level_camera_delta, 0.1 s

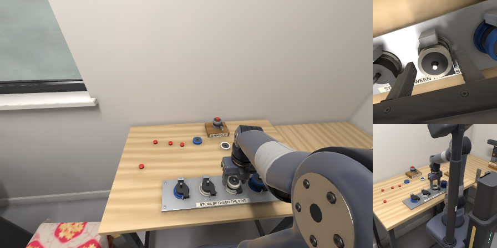R 179 525 320, 0 100 0, 100 0 9, 64. Base. Camera 584, 0 62 79, 100 0 0

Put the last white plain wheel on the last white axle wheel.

R501492501
